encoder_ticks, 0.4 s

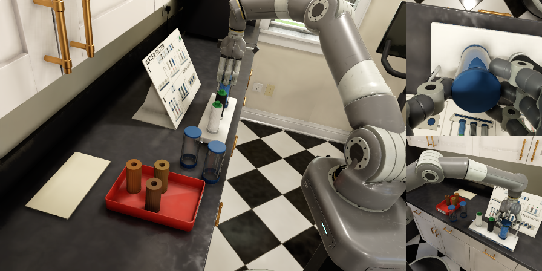R joints 83 57 25 55 -46 84 -165, 291 -686 1083, 0 0 -100, 18 98 0, 53, tips 0 -37 175, 30 26 176, 0 39 178, -30 25 176. Torso joints 889. Camera 517 470 1640, -12 -79 -60, -99 4 14
2990,2702,2330,2678,1522,3006,167,53,0,-37,175,30,26,176,0,39,178,-30,25,176,889

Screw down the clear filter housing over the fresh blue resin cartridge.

2961,2687,2264,2686,1588,2992,548,38,0,-21,171,30,25,176,0,23,176,-30,26,176,889
